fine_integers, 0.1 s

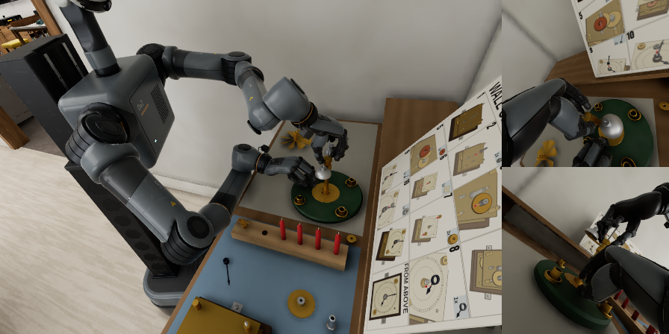R 563 -123 42, 64 -32 -70, 63 -32 71, 11, tips 17 33 123, 25 61 124, 6 61 124, -13 40 67. L 607 -150 160, 0 -1 -100, -95 -33 0, 24, tips 17 -27 123, 25 -67 125, 6 -67 125, -13 -40 66. Base. Camera 475 -691 629, -11 74 -66, 99 2 -14
56268,-12301,4170,20562,12669,5371,1146,1744,3307,12346,2476,6076,12427,560,6131,12409,-1311,4033,6661,60739,-14992,15978,25495,-18183,104,2408,1678,-2666,12347,2535,-6720,12473,560,-6727,12469,-1309,-3998,6639,0,0,0

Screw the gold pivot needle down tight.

56353,-12404,3626,20578,12748,5243,2494,1508,1965,12559,2484,6068,12428,560,6146,12417,-1314,4033,6651,60825,-14963,15889,25494,-18183,101,2417,1670,-2673,12317,2515,-6711,12472,560,-6716,12469,-1327,-4071,6576,4,-2,1
